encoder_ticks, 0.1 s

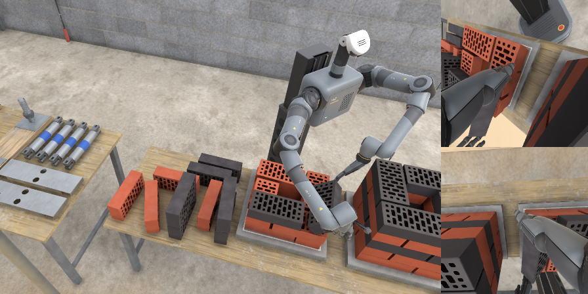R joints 56 74 -65 58 -54 87 -99, 586 -333 341, -5 93 -36, -8 -36 -93, 29, tips 58 103 74, 33 143 96, 6 153 101, -23 151 88. L joints 111 26 -111 94 -67 36 93, 449 -127 285, 66 -9 -75, 71 40 58, 28, tips 58 -103 74, 33 -143 97, 6 -153 102, -22 -144 97. Torso joints 639. Base. Camera 826 -1210 1455, -57 40 -72, 54 84 5
2683,2891,1308,2706,1429,3042,922,29,58,103,74,33,143,96,6,153,101,-23,151,88,3311,2346,784,3120,1281,2458,3104,28,58,-103,74,33,-143,97,6,-153,102,-22,-144,97,639,0,0,2048

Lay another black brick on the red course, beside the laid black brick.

2672,2847,1310,2703,1468,3024,996,29,58,103,74,33,143,96,6,153,101,-19,118,117,3307,2351,758,3097,1263,2420,3155,28,58,-103,74,33,-142,97,6,-153,101,-20,-127,112,639,0,0,2048
